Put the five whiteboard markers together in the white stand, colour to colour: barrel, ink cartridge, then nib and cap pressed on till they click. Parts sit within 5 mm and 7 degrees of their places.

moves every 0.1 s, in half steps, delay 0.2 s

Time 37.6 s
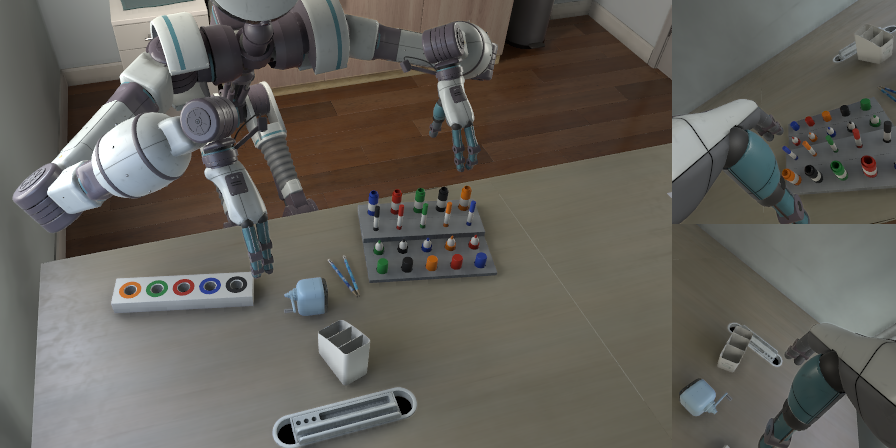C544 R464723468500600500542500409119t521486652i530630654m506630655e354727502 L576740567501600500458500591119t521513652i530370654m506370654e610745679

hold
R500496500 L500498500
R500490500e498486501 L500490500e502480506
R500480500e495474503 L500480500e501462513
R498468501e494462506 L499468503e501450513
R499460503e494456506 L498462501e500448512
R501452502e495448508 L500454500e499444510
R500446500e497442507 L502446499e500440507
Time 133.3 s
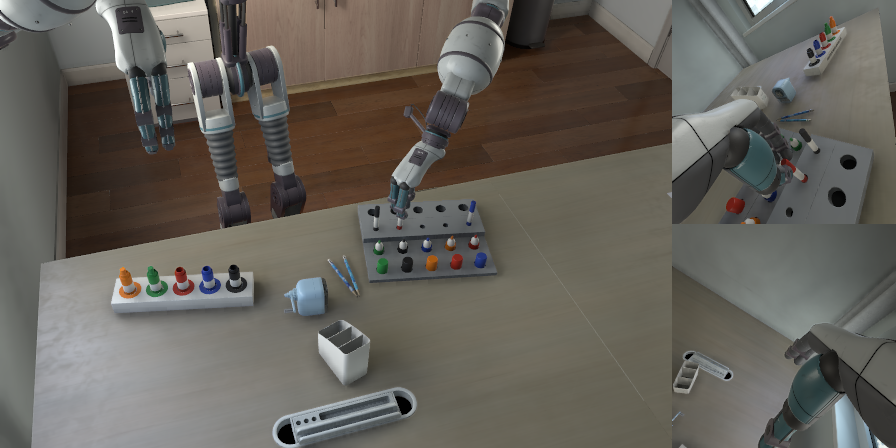C544 R437639456501600500526500403119t521486652i530630654m506630655e338640522 L549766542496600495555507583009t520455652i530429654m506422655e606665660

L494400499e507462519
L472396487e504464500
L445414478e500474474
L416444466e496492446
L401466457e488502427
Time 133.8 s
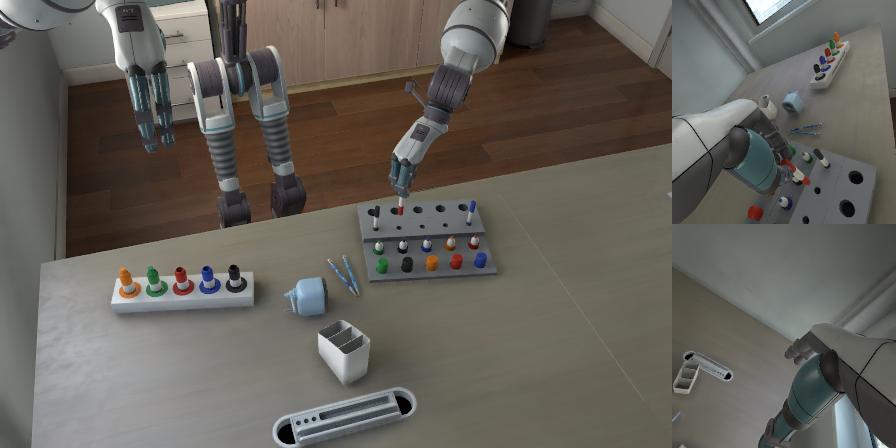C544 R437638456501600500526500403119t521486652i530630654m506630655e338640522 L545744541496600494555507583009t520455652i530429654m506422655e607657661

L391488456e483514414
L391490453e478516410
L391496456e471522407
L390498459e467526407
L391496456e462524408
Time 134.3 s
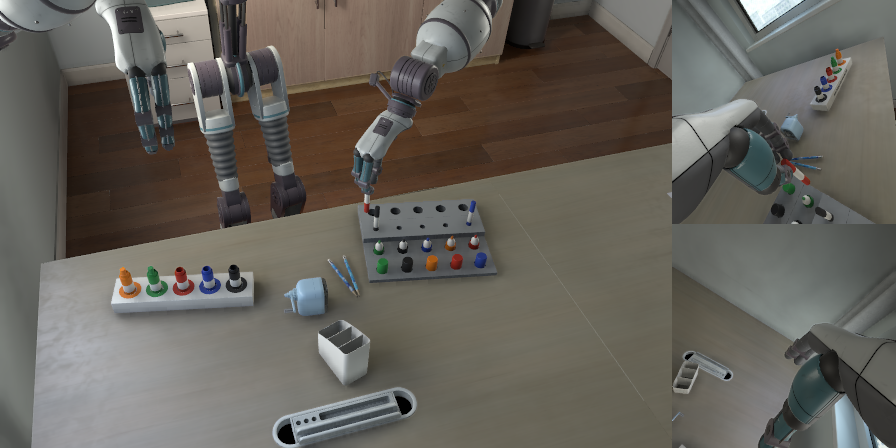C544 R437639455500600500526500403119t521486652i530630654m506630655e338640522 L520738530496600495555506583009t520455652i530429654m506422655e603660640

L389500457e457526407
L390498454e451526405
L391496456e448524408
L391498456
L392498458
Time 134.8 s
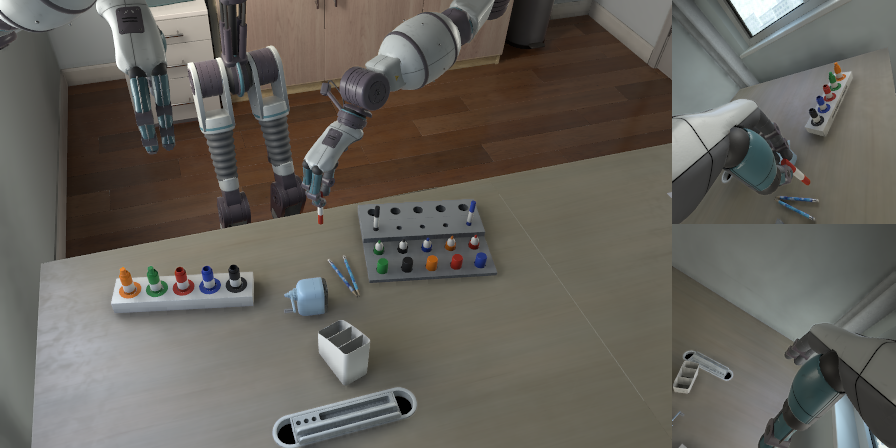C544 R437638456500600500526500403119t521486652i530630654m506630655e338640522 L493737518496600495555506583009t520455652i530429654m506422655e592665616

L391496456
L391496456e427516416
L391496456e423512417
L391496456e420510420
L391500456e416516425
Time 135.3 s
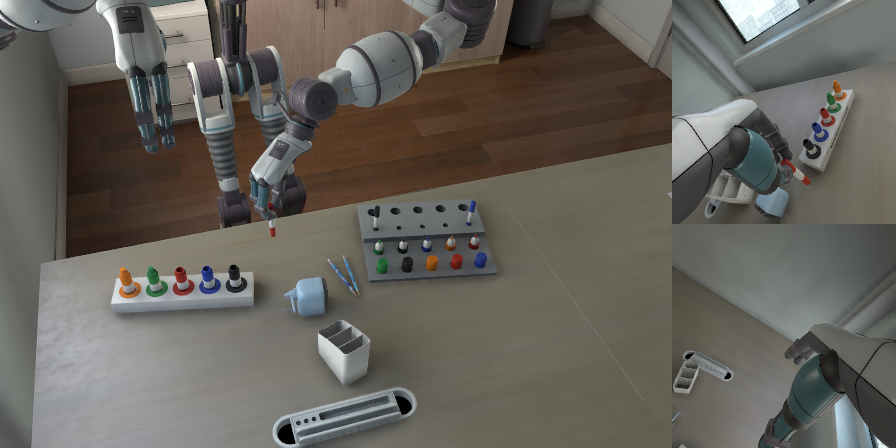C544 R437638456500600500526500403119t521486652i530630654m506630655e338640522 L466737507496600495555506583009t520455652i530429654m506422655e574670594

L391498456e411514429
L393496455e408510435
L392498458e406512439
L395504458e405512445
L404514462e410516453
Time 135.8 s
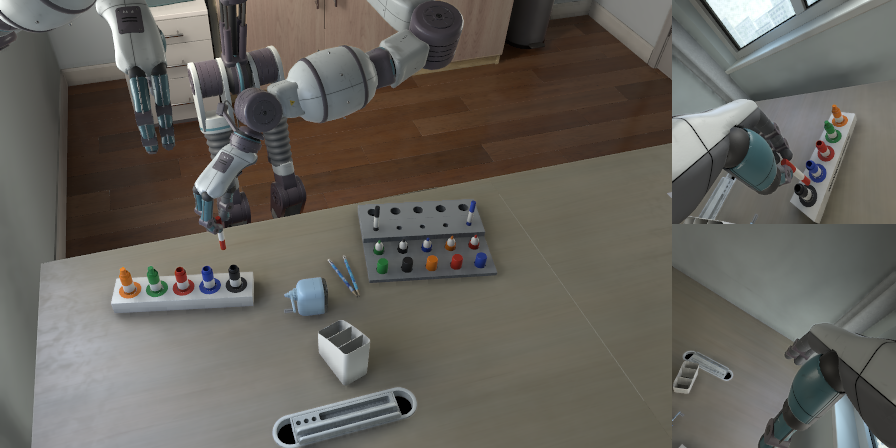C544 R437639456500600500526500403119t521486652i530630654m506630655e338640522 L439736495496600495555506583009t520455652i530429654m506422655e552673576

L429520472
L459524484
L486520493
hold
hold
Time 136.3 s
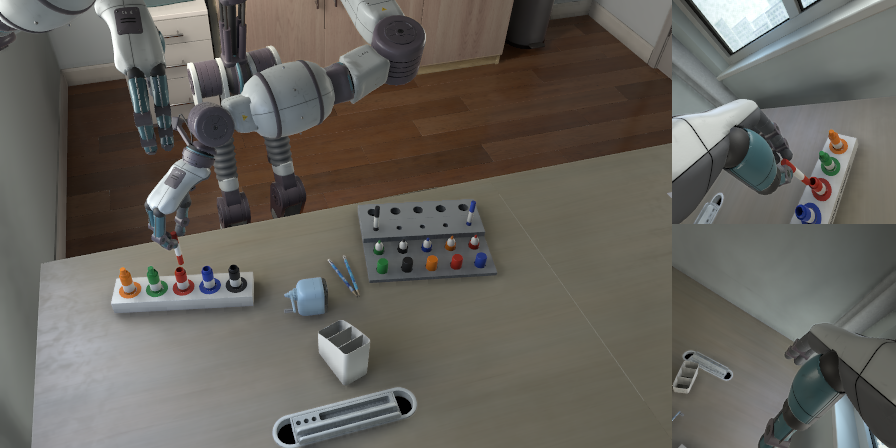C544 R436639455501600500526500403119t521486652i530630654m506630655e338640522 L420740488496600495555506583009t520455652i530429654m506422655e537677568

hold
hold
L497504502
L495508503
L495514503
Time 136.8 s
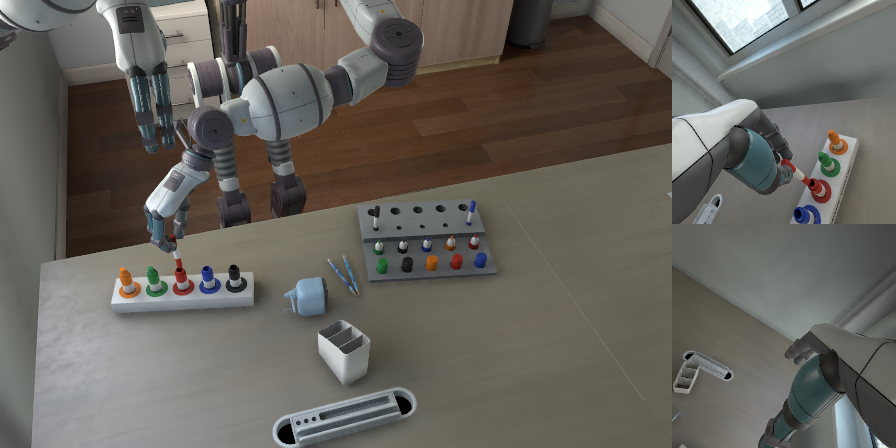C544 R437639456501600500526500403119t521486652i530630654m506630655e338640522 L420741488496600494555507583009t520455652i530429654m506422655e537677569

L498518501
L500518500
L500516500
L500510500
hold
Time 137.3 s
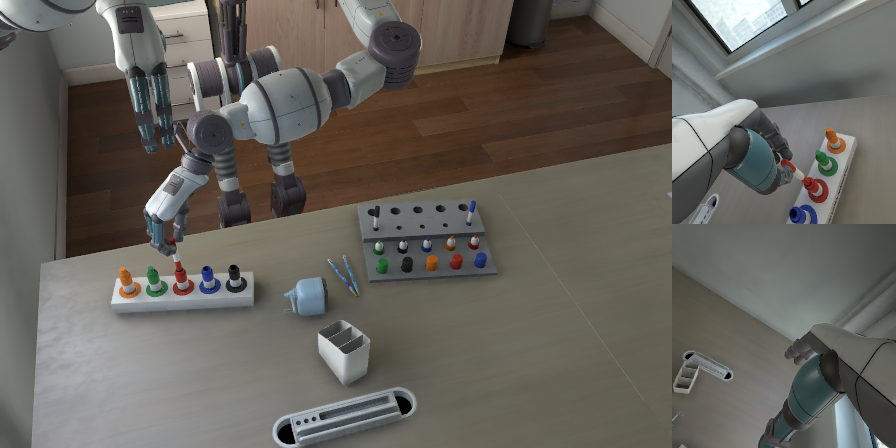C544 R437639456501600500526500403119t521486652i530630654m506630655e338640522 L420744488496600494555507583009t520455652i530429654m506422655e536680569

hold
hold
L500520500
L500542500
L500562500e490528506
L500566500e488528508
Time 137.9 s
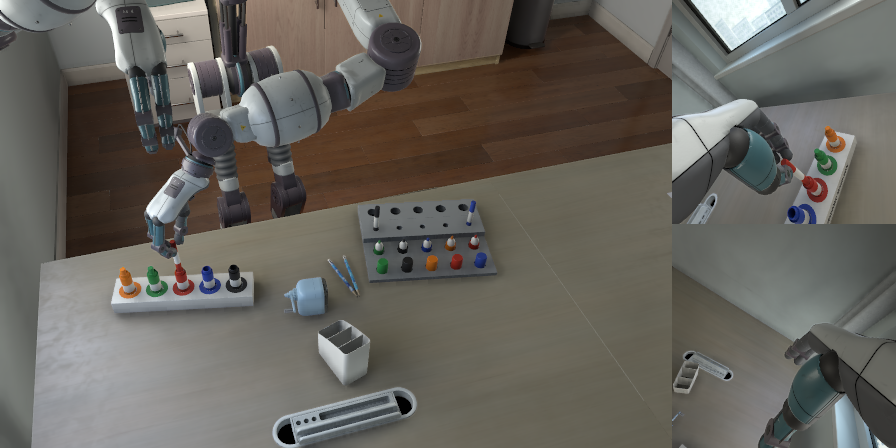C544 R437638456501600500526500403119t521486652i530630654m506630655e338640522 L420748488496600494555507583009t520455652i530429654m506422655e535683570

L500562500
L499554503
L500536500
L500522500
hold
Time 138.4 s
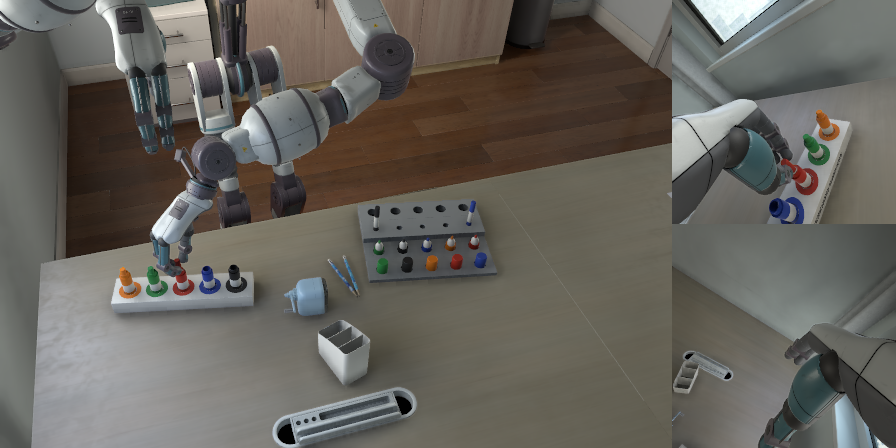C544 R437639456501600500526500403119t521486652i530630654m506630655e338640522 L420762488496600495555507583009t520455652i530429654m506422655e533689572

hold
hold
Lt501500501i500500501
Lt500500501i500500501
Lt500500499i500500499
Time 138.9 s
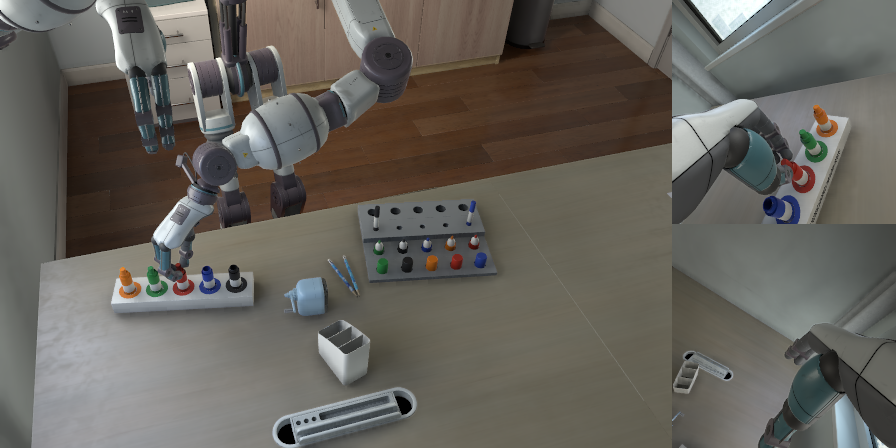C544 R437639456501600500526500403119t521486652i530630654m506630655e338640522 L420764488496600494555507583010t520455652i530429654m506422655e533690572

Lt500500499i500500499m500499500
Lt500501499i500499499m500498500
Lm500498500
Lt500503500i499497500m500496500
Lm500498500
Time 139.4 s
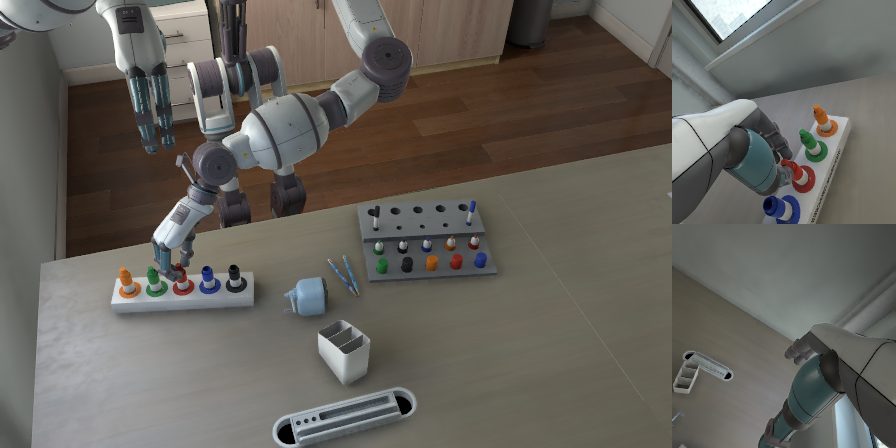C544 R437639456501600500526500403119t521486652i530630654m506630655e338640522 L420764488496600494555507583013t520457652i530427654m506421655e533690572

Lt501504501i501496501m501499500
Lt501504501i503496501m502501500
L500484500m502501500
L503460501t501502500i502498500m502501500
L523446506
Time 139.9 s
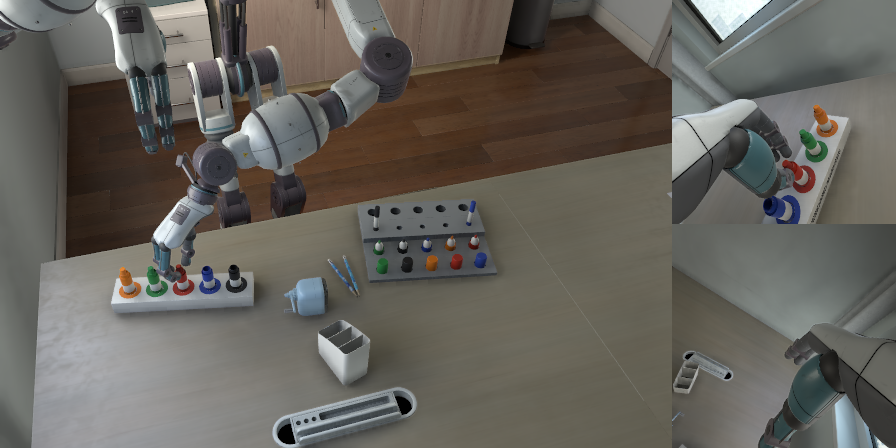C544 R437639456501600500526500403119t521486652i530630654m506630655e338640522 L420764488496600494555507583021t520462653i532422655m507419655e533690572

L562452519t501501500i501499500e567464516
L599470532e594468535
L615486535e602476548
L618498539e600484555
L616502537e596484560
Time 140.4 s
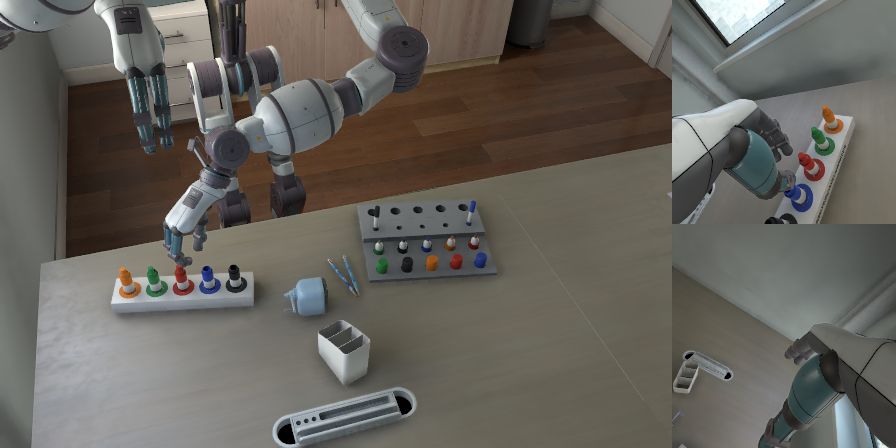C544 R436639456501600500526500403119t521486652i530630654m506630655e338640522 L433754493496600494555507583023t521463653i533420655m509420655e549683578

L615502535e592482565
L615502535e585476566
L615504538e582474568
L615504538
L616502537
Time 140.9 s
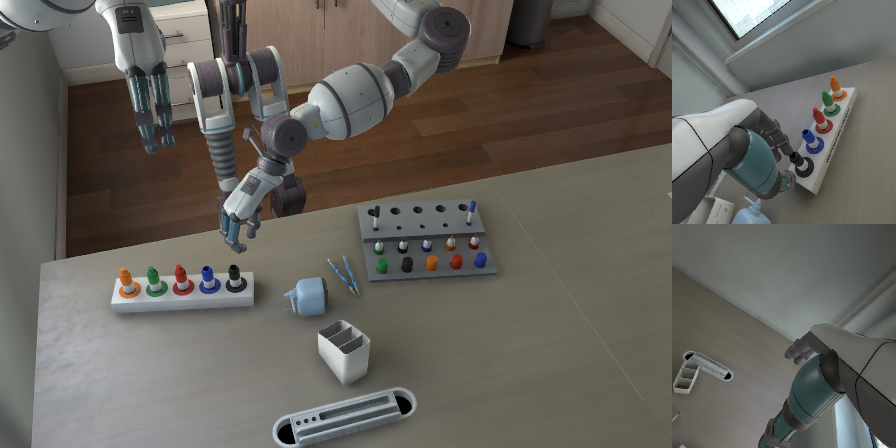C544 R437638456501600500526500403119t521486652i530630654m506630655e338640522 L462754502496600494555507583023t521464653i533420655m509420655e572679594

L615502535
L615502535e566464574
L614500536e561458573
L615500535
L615502535
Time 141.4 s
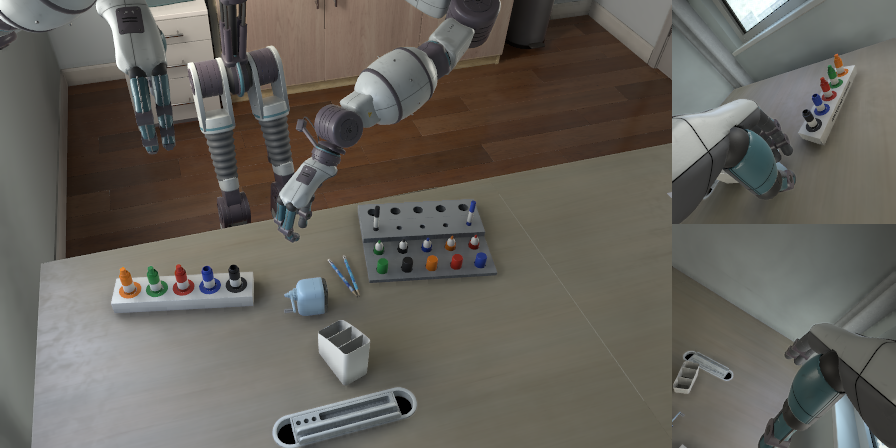C544 R437639456501600500526500403119t521486652i530630654m506630655e338640522 L491754512496600494555508583023t521464653i533420655m509420655e589671614

L614504536
L615504538e540462574
L615500535e537460572
L615500535e531464570
L614502536e527474571
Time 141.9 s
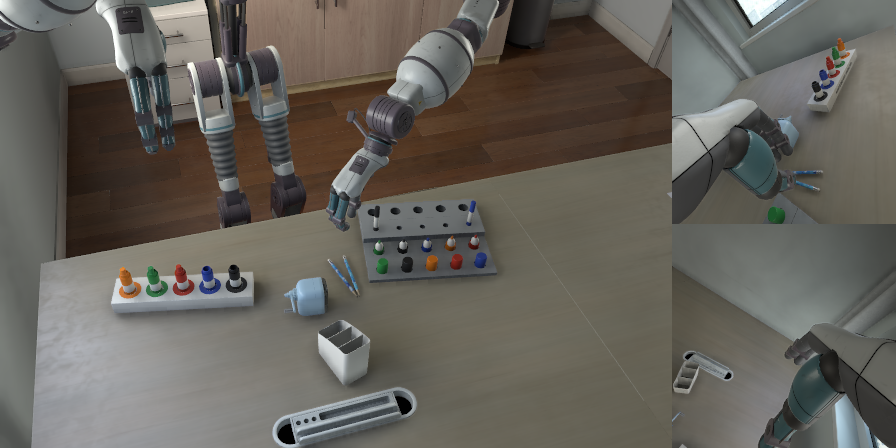C544 R437638456501600500526500403119t521486652i530630654m506630655e338640522 L519755521496600494555507583023t521464653i533420655m509420655e600663634

L615502535e524480570
L615502535e519486571
L615504535e517494570
L615500535e513498568
L614502536e511502565
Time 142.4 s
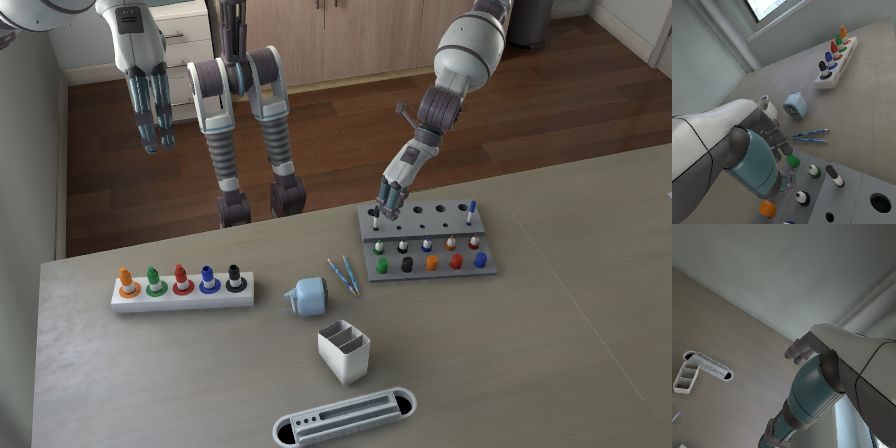C544 R437639456501600500526500403119t521486652i530630654m506630655e338640522 L548755531496600494555507583023t521464653i533420655m509420655e606658652

L614502536e507504559
L615502535e504504554
L614506536e503504548
L611510536e502506539
L592514529e500508526
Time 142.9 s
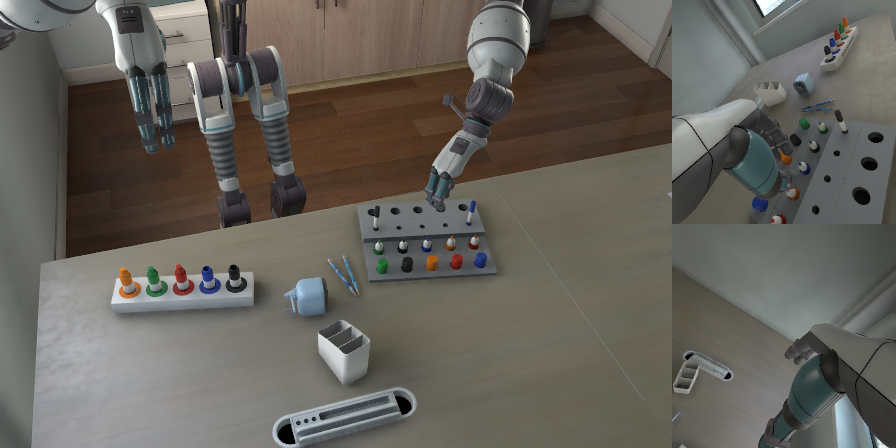C544 R437638456501600500526500403119t521486652i530630654m506630655e338640522 L577755540496600494555507583023t521464653i533420655m509420655e608659667

L567520519e500508514
L534518509
L514512503
L502500499
hold
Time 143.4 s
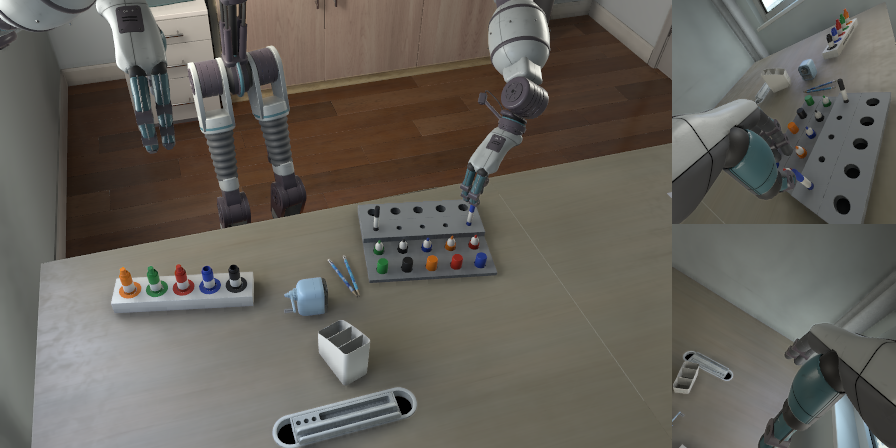C544 R437639456500600500526500403119t521486652i530630654m506630655e338640522 L594759546495600494555507583023t521464653i533420655m509420655e607661670

hold
L501518502
L501536502
L499542503
L500530500
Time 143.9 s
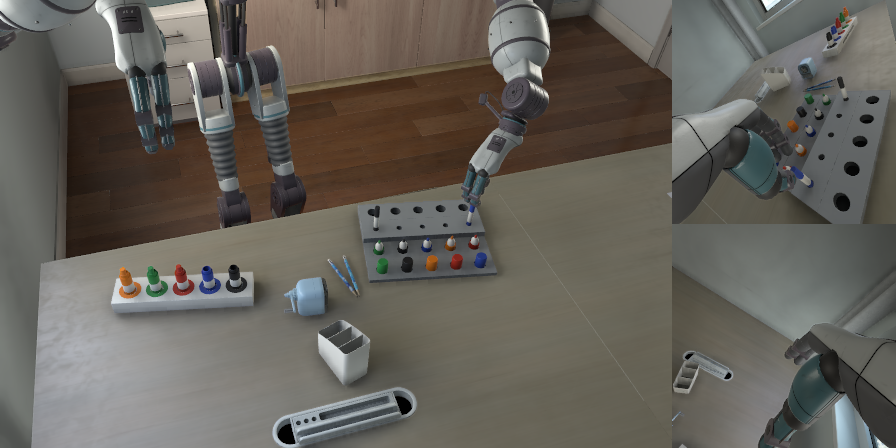C544 R437638456501600500526500403119t521486652i530630654m506630655e338640522 L594761546496600494555507583023t521464653i533420655m509420655e607662670

L500514500
hold
L500500500
hold
hold
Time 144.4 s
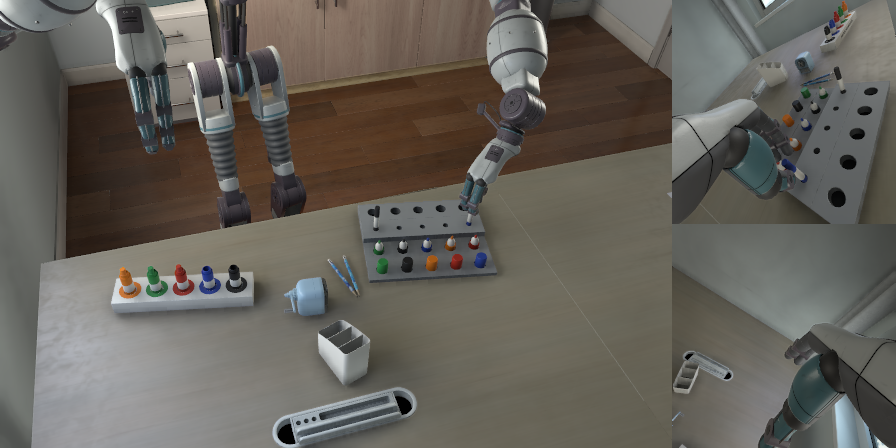C544 R437638456501600500526500403119t521486652i530630654m506630655e338640522 L594766547496600494555507583023t521464653i533420655m509420655e607664669

Lt501492500i496508500m497503500
hold
Lm498502500
Li500503500
Lt500498501i500503500
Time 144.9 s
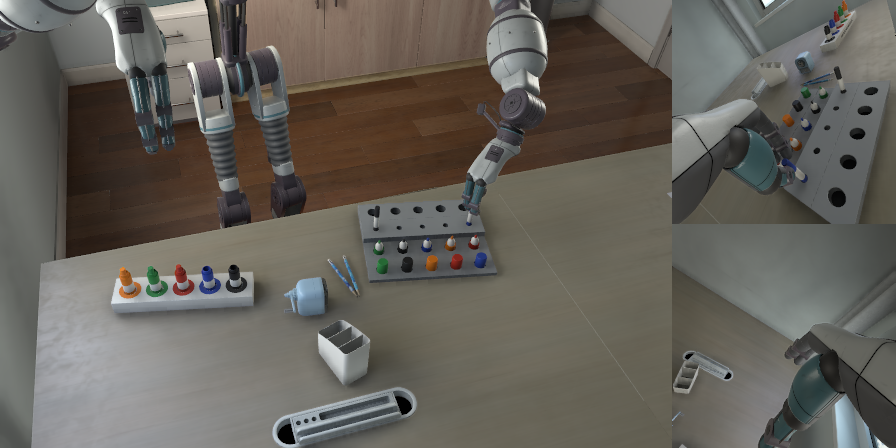C544 R437639456501600500526500403119t521486652i530630654m506630655e338640522 L594766546496600494555507583012t522457653i530427655m506422655e607664669

Lt499496500i500504499
Lt499495500i500505498
Lt499494499
Lt500494498i500505497
Lt501497498
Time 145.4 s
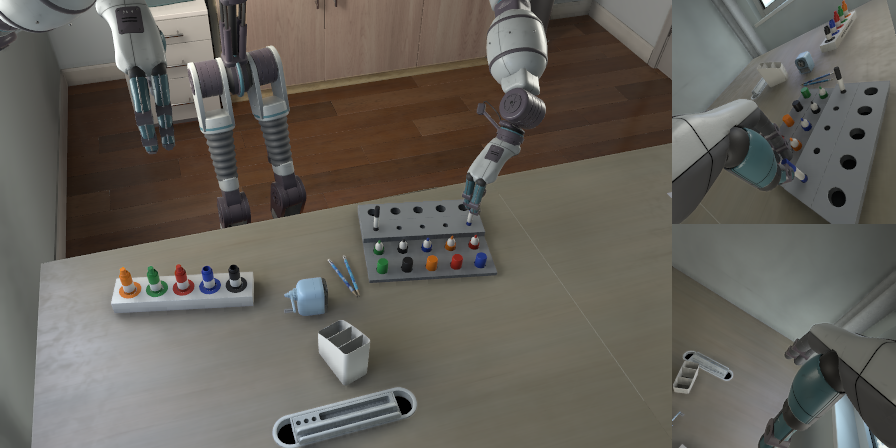C544 R437639456501600500526500403119t521486652i530630654m506630655e338640522 L594766547496600494555507583010t520455654i530428655m506422655e607664669

hold
hold
hold
L500472500
L497444499
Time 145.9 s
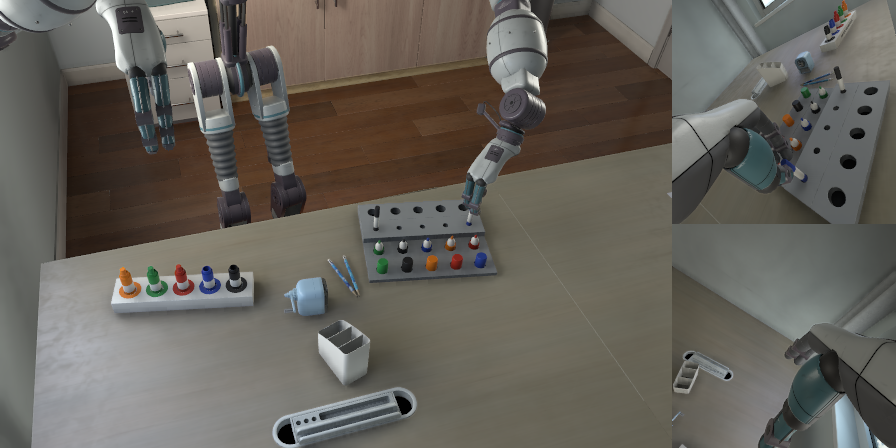C544 R437639456501600500526500403119t521486652i530630654m506630655e338640522 L594766547496600495555507583010t520456653i530429654m506422655e607664669

L481412493e506458517
L458408487e505456508
L428422473e505466492
L402452466e502480473
L385478462e501490457
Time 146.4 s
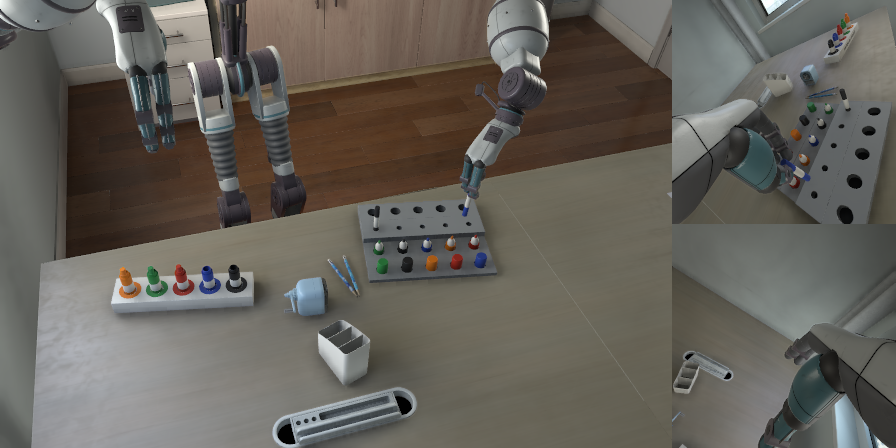C544 R437638456501600500526500403119t521486652i530630654m506630655e338640522 L587748544496600494555507583010t520456653i530429653m506422655e608656671

L386482457e498492449
L383492459e494496439
L383492459e491496434
L383490459e489494431
L382496461e487500425
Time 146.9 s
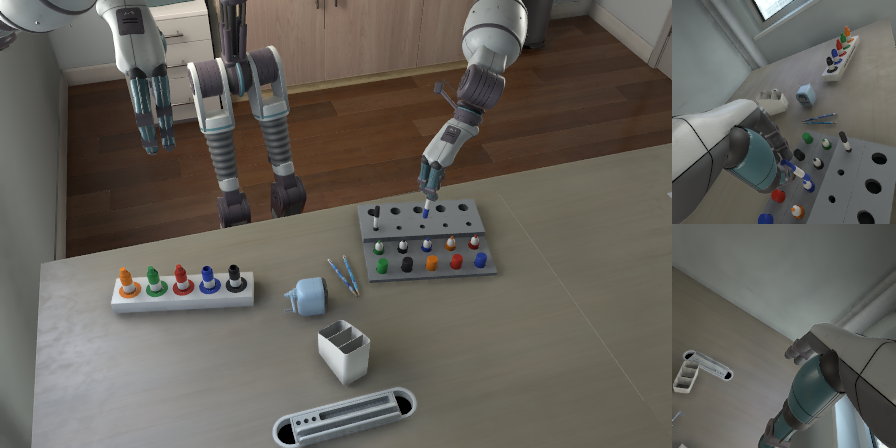C544 R437638456501600500526500403119t521486652i530630654m506630655e338640522 L558744533496600495555507583010t520456653i530429653m506422655e607654658

L382494461e485502422
L383492459e480504420
L383490459e475506416
L381492460e469510415
L384496463e466518415
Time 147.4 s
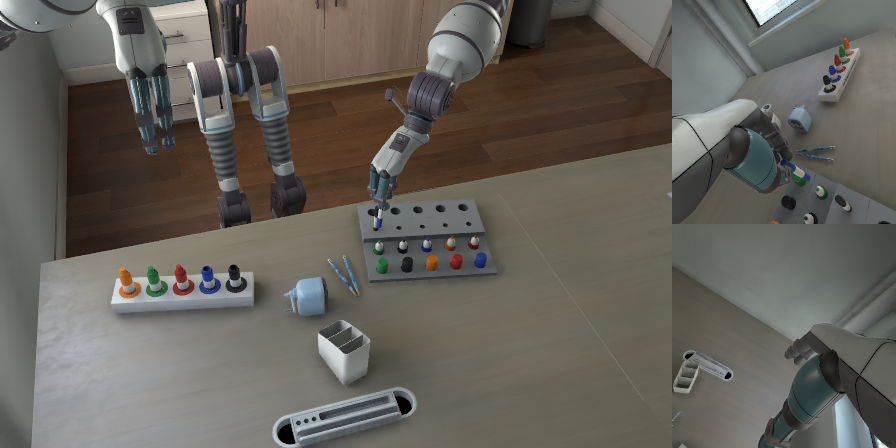C544 R437638455501600500526500403119t521486652i530630654m506630655e338640522 L529742522496600495555507583010t520456653i530429653m506422655e603654638

L383492459e462520415
L383492459e456520414
L383494459e451522413
L384492460e447522413
L384494460e442524414
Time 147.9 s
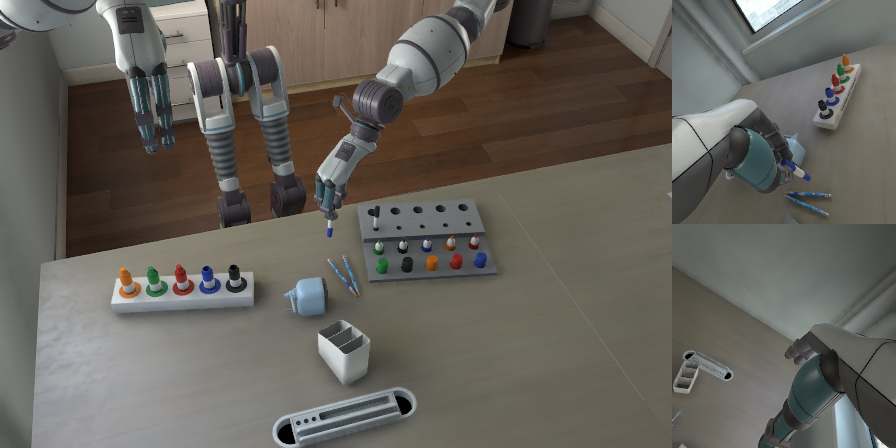C544 R437638456500600500526500403119t521486652i530630654m506630655e338640522 L500741512496600495555506583010t520456653i530429653m506422655e593659616

L383492459e436522415
L383492459e430520417
L383492459e426518419
L384494460e421518422
L384494460e418518424
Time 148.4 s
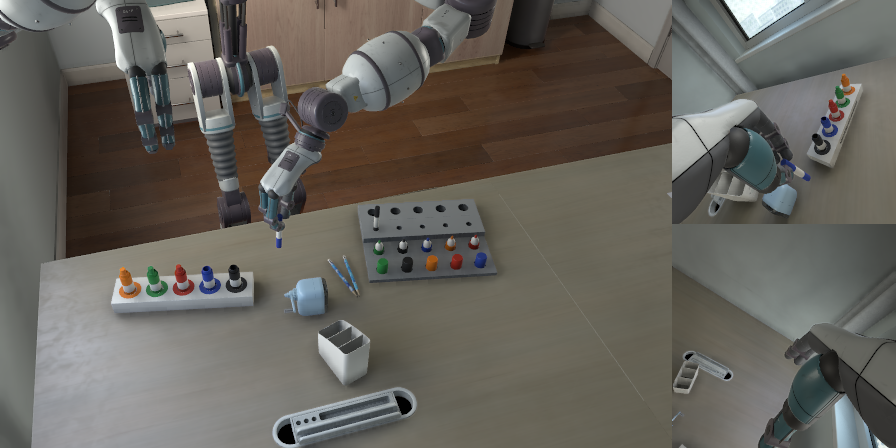C544 R437638456500600500526500403119t521486652i530630654m506630655e338640522 L471739501496600495555506583010t520456653i530429653m506422655e576663594

L384492460e413514428
L385498462e412516433
L394502464e413516442
L419510471
L448516481
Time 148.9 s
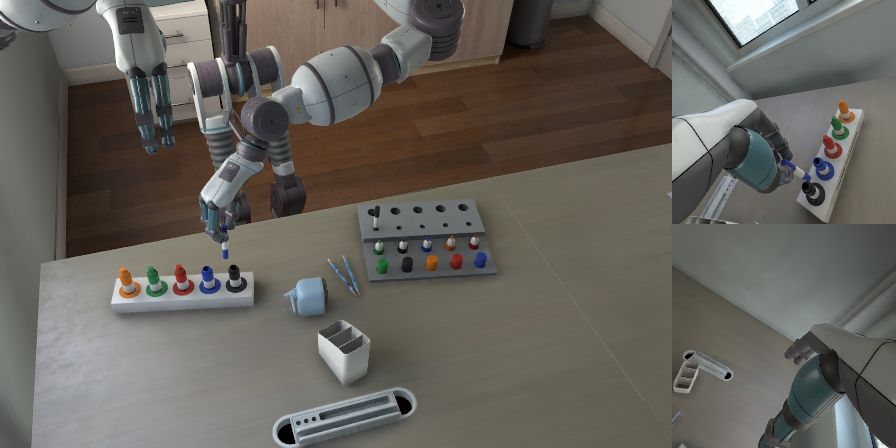C544 R437639456500600500526500403119t521486652i530630654m506630655e338640522 L442738491496600495555506583010t520456653i530429653m506422655e555667576

L478514492
L494506499
hold
hold
hold
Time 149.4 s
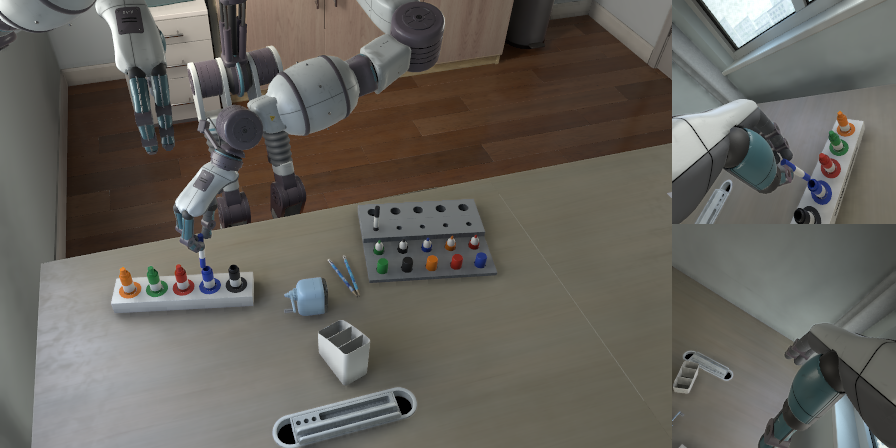C544 R437638456501600500526500403119t521486652i530630654m506630655e338640522 L435741488496600494555507583010t520456653i530429653m506422655e549670573

L498502501501500497500
L497504502503500493500
L498506504503500491500
L498506504502500492500
L498512504501500494500
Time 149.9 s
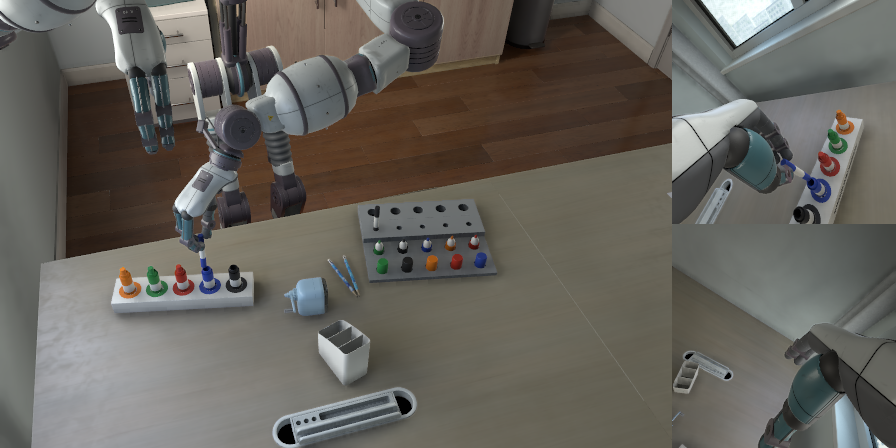C544 R437639456501600500526500403119t521486652i530630654m506630655e338640522 L435741489500600496555504583010t520456653i530429653m506422655e547669571

L498516501
L500518500
L500516500
L500510500
hold
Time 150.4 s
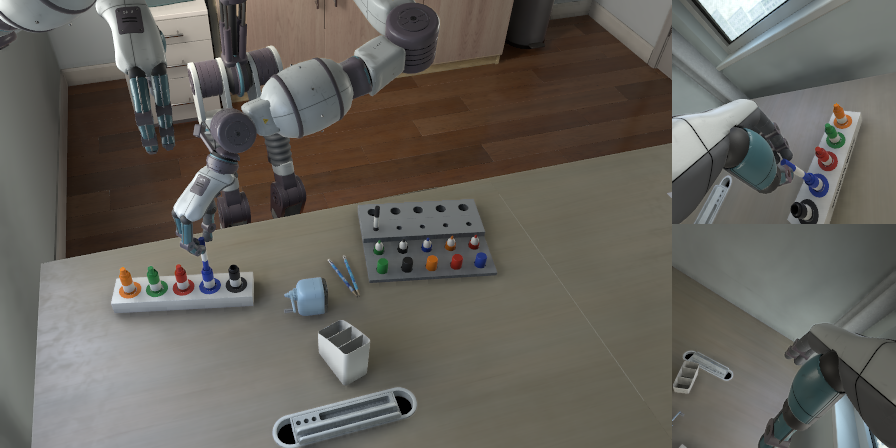C544 R437639456501600500526500403119t521486652i530630654m506630655e338640522 L435745489502600496555502583010t520456653i530429653m506422655e546670571

hold
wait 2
L500520500e497506499
L500540500e494518502
L500562500e491532504
L499566498e489538505
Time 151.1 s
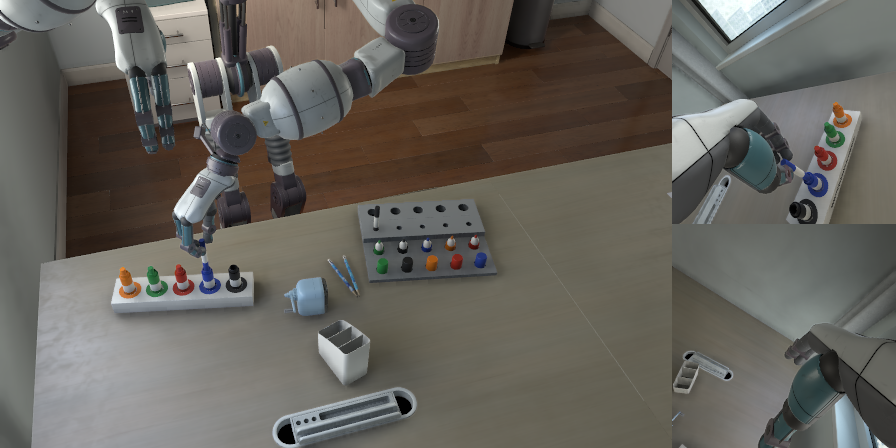C544 R437638456501600500526500403119t521486652i530630654m506630655e338640522 L435748489502600496555502583010t520456653i530429653m506422655e545672571

L497564499
L497552499
L498536501
L500520500
L498510501
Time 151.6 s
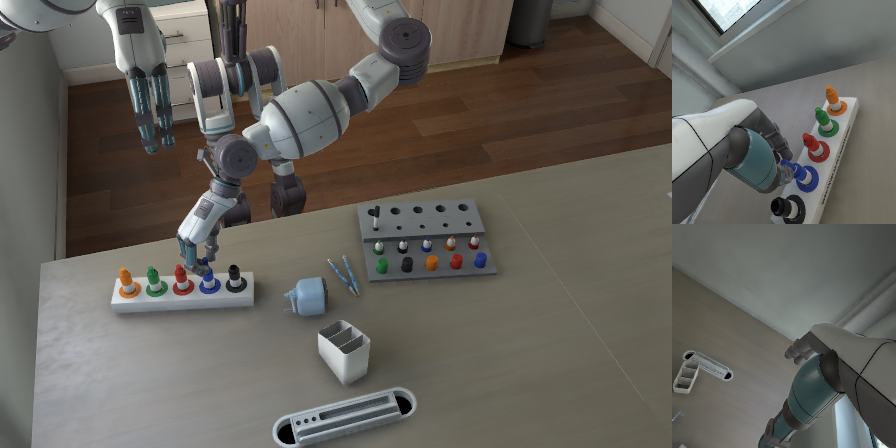C544 R437638456501600500526500403119t521486652i530630654m506630655e338640522 L435762489502600497555502583010t520456653i530429653m506422655e542680572

hold
L500500500
hold
hold
Lt501500500i500500501
L500498500t500499500i500501500
